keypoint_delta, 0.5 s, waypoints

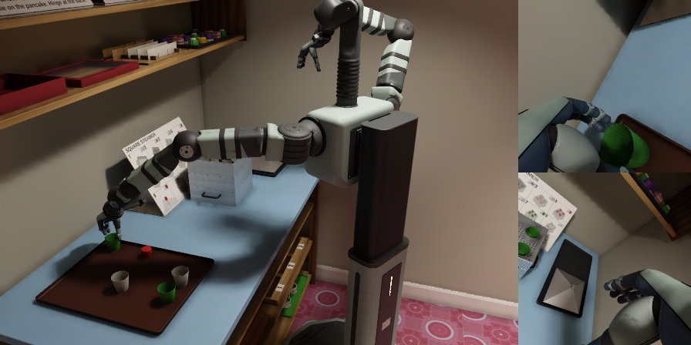R 181 345 1713, 0 100 -1, -66 1 75, 81, tips 13 -10 103, 18 89 104, 3 90 105, -11 90 102. L -516 803 1282, -1 100 0, 79 0 -61, 58, tips 12 -4 105, 20 -75 106, 6 -74 106, -9 -34 55. Base. Camera 863, -1 42 91, 100 3 0

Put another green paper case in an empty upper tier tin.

R500500499500501502500499502 L500510499490500509510500495t500495500i499507500m500507500r500500500 B500500500
